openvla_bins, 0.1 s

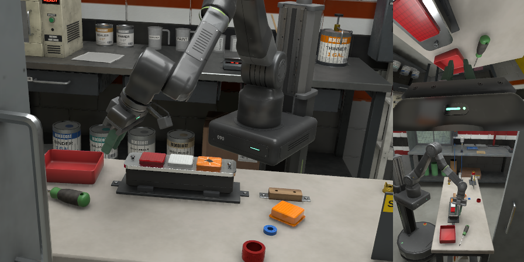R -202 35 1078, -48 74 47, -37 32 -87, 23. Base. Camera 546, 5 -93 -36

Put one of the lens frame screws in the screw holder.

140 127 136 120 133 108 54 128 128 128
